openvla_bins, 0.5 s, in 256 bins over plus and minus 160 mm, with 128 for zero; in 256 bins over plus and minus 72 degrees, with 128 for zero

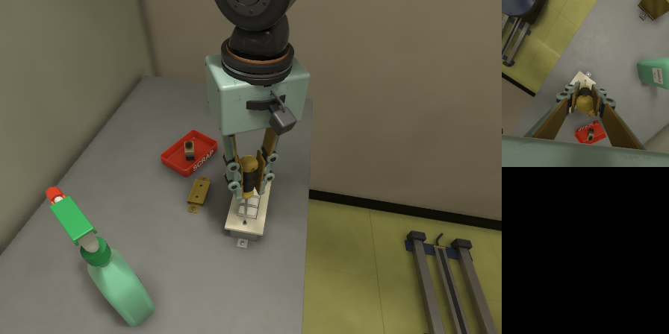R -4 31 551, -5 67 74, -94 21 -26, 31. Base. Camera 631, 5 -67 -74

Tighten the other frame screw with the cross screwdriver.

126 128 128 124 178 183 0 128 128 128
